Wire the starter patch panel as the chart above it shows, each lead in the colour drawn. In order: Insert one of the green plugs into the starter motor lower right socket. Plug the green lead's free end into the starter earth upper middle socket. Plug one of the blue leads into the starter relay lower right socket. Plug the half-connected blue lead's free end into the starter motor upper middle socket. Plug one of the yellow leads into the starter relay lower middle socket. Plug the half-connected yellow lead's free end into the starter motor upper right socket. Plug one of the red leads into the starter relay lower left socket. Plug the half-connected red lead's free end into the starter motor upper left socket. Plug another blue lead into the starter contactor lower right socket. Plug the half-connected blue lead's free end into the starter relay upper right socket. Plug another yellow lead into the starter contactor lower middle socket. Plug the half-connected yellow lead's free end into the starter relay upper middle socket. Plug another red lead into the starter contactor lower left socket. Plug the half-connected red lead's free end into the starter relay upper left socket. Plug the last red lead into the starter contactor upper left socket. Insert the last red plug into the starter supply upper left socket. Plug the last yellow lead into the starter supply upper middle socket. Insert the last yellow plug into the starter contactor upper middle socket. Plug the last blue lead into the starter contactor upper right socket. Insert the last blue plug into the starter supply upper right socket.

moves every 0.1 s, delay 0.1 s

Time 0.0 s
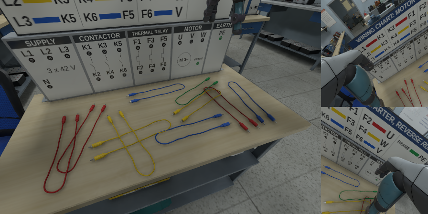C544 R541527361500600500474500597119t521486652i530630654m506630655e641529301 L403502322500600499527499404119t521514652i530370654m506370654e340507228 E485544

hold
Li499500500m500502500
Li497500500m500524498
Li494500500m500554482
Li493500499m502567454
Lm503549448
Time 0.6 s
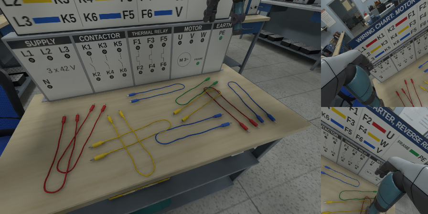C544 R541527361500600500474500597119t521486652i530630654m506630655e641529301 L403502322500600499527499404103t521514652i526371653m506410645e340507228 E485544

Lm502522462
hold
Lm500502492
Lm500501494
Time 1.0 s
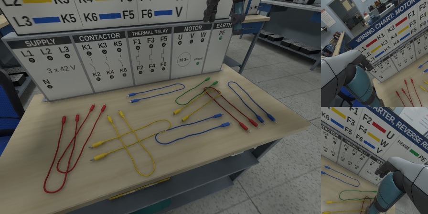C544 R541527361500600500474500597119t521486652i530630654m506630655e641529301 L403502322500600499527499404083t522514652i522374654m508445597e340507228 E485544

Ri499500500m500498500
Ri497500500m500476498
Ri494500500m501446482
Ri493500499m502433454
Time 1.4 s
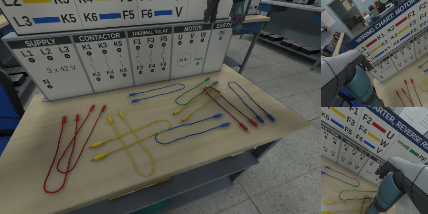C544 R541527361500600500474500597110t521486652i527630653m506604651e641529301 L404502322500600499527499404083t522514652i522374654m508446593e340507228 E485544

Rm502450448
Rm502478462
hold
Rm501498492
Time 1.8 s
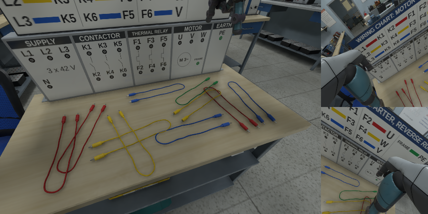C544 R541527361500600500474500597084t521486652i522625654m508555599e641529301 L403502322500600499527499404083t522514652i522374654m508446593e340507228 E485544

Rm500499494
R500498500 L500498500
R500495500e498500502 L500495499e501502506
R500490499e496499504 L500490499e501502510
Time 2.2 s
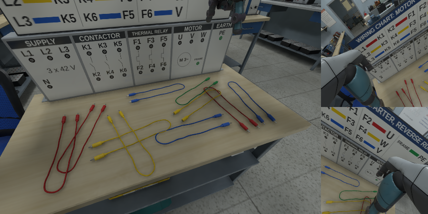C544 R541526361500600500474500597083t521486652i522625654m508554593e641529301 L403502322500600499527499404083t522514652i522374654m508446593e340507228 E485544

R500485499e496494503 L500485500e502498511
R500480500e496489503 L500480500e503493510
R501477500e494489504 L500477499e504492511
R500478500e495488504 L500478499e503490509
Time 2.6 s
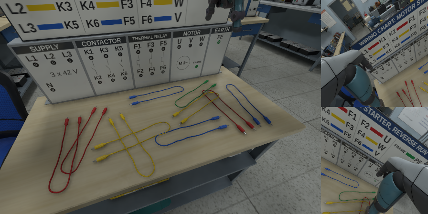C544 R541524363500600500474500597083t521486652i522625654m508554593e638533305 L403500323501600499527499404083t522514652i522375654m508446593e341512235 E485544

R500479500501500500500e496485502 L501479500e503487507
R500478500e497483501 L500478500e503485505
R500481499e498484500 L500481500e502487504
R500480499e497483500 L500480500501500500500e502486504
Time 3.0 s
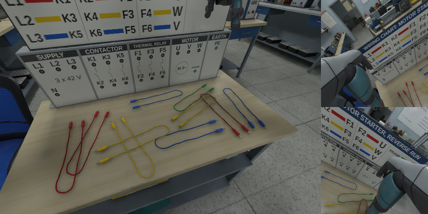C544 R540524365500600501474499597083t521486652i522625654m508554593e636535308 L403500325501600499527499404083t522514652i522375654m508446593e342515239 E485544

R500478500e498481500 L500479500e502484503
R500476501e497479501 L500476500e503482504
R500476500e497479501 L500476500e504481505
R500478500e498480500 L500477500e503481503
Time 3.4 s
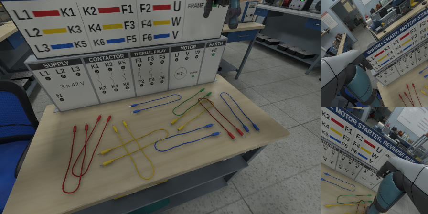C544 R539524367500600501474499597083t521486652i522625654m508554593e634536310 L402500327501600500527500404083t522514652i522375654m508446593e342518243 E485544

R500477500e498479499 L500478500e503481502
R500476500e498478499 L500476499e503480502
R500476499e499478498 L501476499e503480502
R500475499e498477498 L500475499e504479503
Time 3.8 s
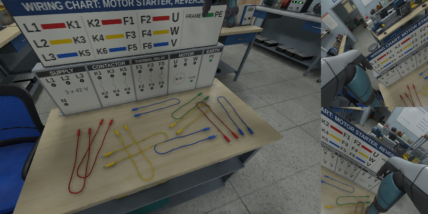C544 R539524369500600501474499597083t521486652i522625654m508554593e633539312 L401500329501600500527500404083t522514652i522375654m508446593e343521246 E485544

R500475500e499477498 L500475500e504479502
R500477500e499478497 L500477500e503480500
R500478500e499478497 L500478500e503480500
R500476500e499476496 L500475499501500501500e504479500
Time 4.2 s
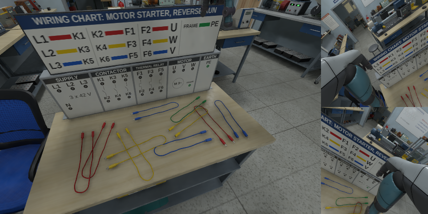C544 R538525372500600501474499597083t521486652i522625654m508554593e632540314 L401501332501600500527500404083t522514652i522375654m508446593e343523250 E485544

R500475499501500500500e500475495 L501475499e504478499
R500477499e500476494 L501478499e504479498
R500478499e500476494 L500478500e504480498
R500479500e500477494 L499479500e505481497
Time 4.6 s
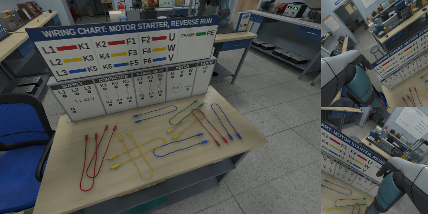C544 R536527377500600501474498597083t521486652i522625654m508554593e630540317 L399502337500600501527501404083t522514652i522375654m508446593e344525255 E485544

R500482501e500478493 L499481501e505482497
R500485501e500479492 L500485502499500500500e505484496
R499490501499500500500e501481491 L500490502e505488496
R499495502e500489494 L500496502e504496499
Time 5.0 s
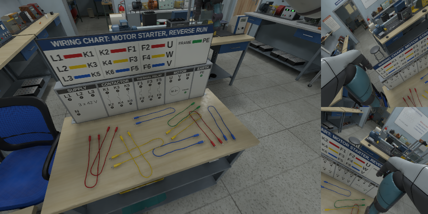C544 R534531384500600501474499597083t521486652i522625654m508554593e628542321 L397507345500600500527500404083t522514652i522375654m508446593e344529260 E485544

R499501503499500500500 L499501503e503503503
R499504502 L499504503499500500500e502506505
hold
hold
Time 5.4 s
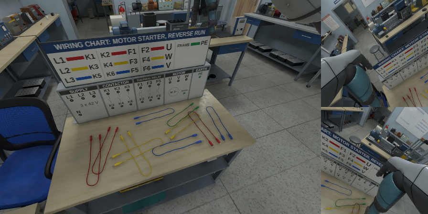C544 R534534386500600500474500597083t521486652i522625654m508554593e628543321 L397510347500600499527499404083t522514652i522375654m508446593e345532262 E485544

hold
hold
E513495
E536487
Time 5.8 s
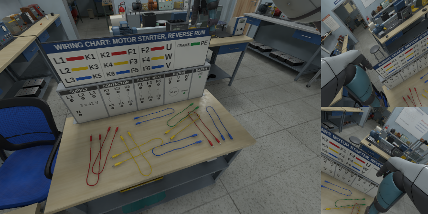C544 R534534387500600500474500597083t521486652i522625654m508554593e627543322 L397509347500600499527499404083t522514652i522375654m508446593e345532263 E485544

E557479
E562477
E545483
hold
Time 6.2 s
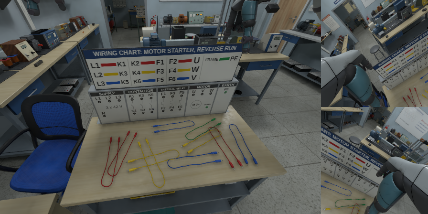C539 R570536373500600500497500600083t521486652i522625654m508554593e646545288 L427512366500600499504499400083t522514652i522375654m508446593e357534296 E498539

hold
hold
hold
hold
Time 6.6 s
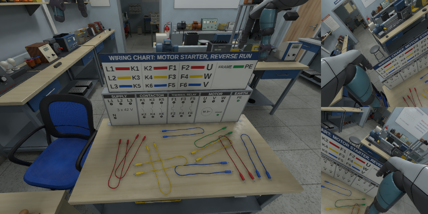C538 R575536370500600500501500600083t521486652i522625654m508554593e648546283 L432512368500600499500499400083t522514652i522375654m508446593e360535301 E500538

hold
hold
B497497500
B492490501
B487483502
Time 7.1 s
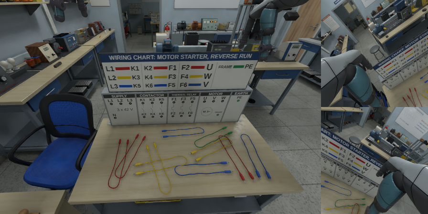C538 R575536370500600500501500600083t521486652i522625654m508554593e649546282 L432512368500600499500499400083t522514652i522375654m508446593e361535300 E500538

B482477503
B477472503
B474468504
B473465505
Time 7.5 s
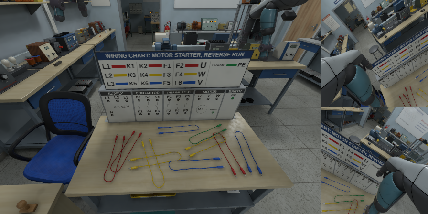C538 R575536370500600500501500600083t521486652i522625654m508554593e648546283 L432512368500600499500499400083t522514652i522375654m508446593e360535301 E500538

B472465505
B473466504
B474468504
B477471503
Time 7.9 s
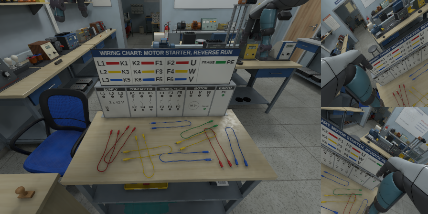C538 R575536370500600500501500600083t521486652i522625654m508554593e648546283 L432512368500600499500499400083t522514652i522375654m508446593e359535301 E500538

B481476503
B486482502
B491488502
hold
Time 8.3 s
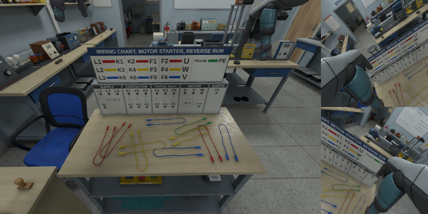C538 R575536370499600500501500600083t521486652i522625654m508554593e647546284 L432511368500600499500499400083t522514652i522375654m508446593e359535301 E500538

hold
hold
hold
L501499499
